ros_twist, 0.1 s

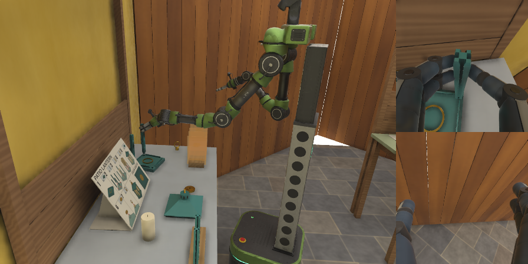R 519 -381 398, 69 -62 -37, -52 -79 33, 126, tips 0 -75 146, 12 74 147, -12 74 147. L 833 277 216, 83 13 -54, 14 -99 -2, 11, tips 0 13 144, 12 -15 146, -12 -14 146. Base. Camera -174 1663 875, 38 -85 -37, -91 -42 2

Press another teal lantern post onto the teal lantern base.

right_twist: {linear: {x: 0.000, y: 0.000, z: 0.000}, angular: {x: 0.00, y: 0.00, z: 0.00}}
right_gripper: {position: 0.126}
right_thumb: {thumb_x: 0.000, thumb_y: 0.000, thumb_z: 0.000}
right_index: {index_x: 0.000, index_y: 0.000, index_z: 0.000}
right_middle: {middle_x: 0.000, middle_y: 0.000, middle_z: 0.000}
left_twist: {linear: {x: -0.001, y: 0.005, z: -0.008}, angular: {x: 0.01, y: -0.05, z: -0.04}}
left_gripper: {position: 0.000}
left_thumb: {thumb_x: 0.000, thumb_y: 0.000, thumb_z: 0.000}
left_index: {index_x: 0.000, index_y: 0.000, index_z: 0.000}
left_middle: {middle_x: 0.000, middle_y: 0.000, middle_z: 0.000}
cmd_vel: {linear: {x: 0.000, y: 0.000}, angular: {z: 0.00}}
